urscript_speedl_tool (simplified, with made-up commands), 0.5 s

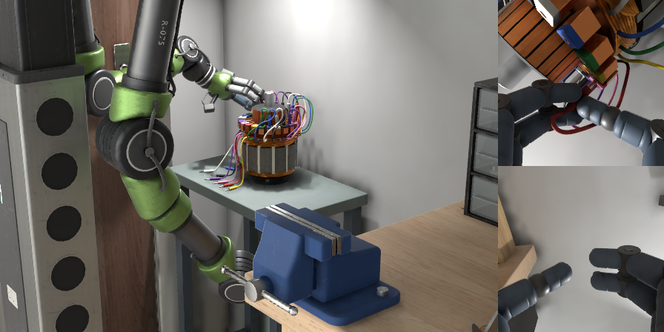R 192 673 1459, 77 0 64, -64 -1 77, 14, tips 0 -16 130, 12 15 131, -12 15 131. L 31 501 1978, 89 32 -32, 4 65 76, 0, tips 0 5 128, 12 -8 131, -12 -5 131. Base. Camera 672, 0 32 95, 100 1 0

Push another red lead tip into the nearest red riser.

right: speedl(in_tool([0.000, 0.000, 0.000, 0.00, 0.00, 0.00]), a=5)
right: rq_move(226)
right: set_thumb([0.000, 0.000, 0.000])
right: set_index([0.000, 0.000, 0.000])
right: set_middle([0.000, 0.000, 0.000])
left: speedl(in_tool([0.006, 0.005, 0.003, 0.00, 0.00, 0.00]), a=5)
left: rq_move(255)
left: set_thumb([0.000, 0.000, 0.000])
left: set_index([0.000, 0.000, 0.000])
left: set_middle([0.000, 0.000, 0.000])
set_base([0.000, 0.000, 0.000])
